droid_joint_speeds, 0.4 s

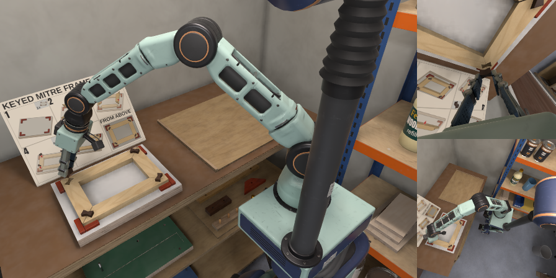R joints -35 42 9 79 -7 31 0, 565 470 113, 32 33 -89, -71 71 0, 29. Torso joints 358. Base. Camera -281 518 732, 65 -46 -60, -60 -80 -4

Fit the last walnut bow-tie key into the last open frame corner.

[-0.03, 0.03, -0.01, -0.03, -0.01, -0.01, 0.01, 0.86, 0.000, 0.000, 0.000, 0.000]
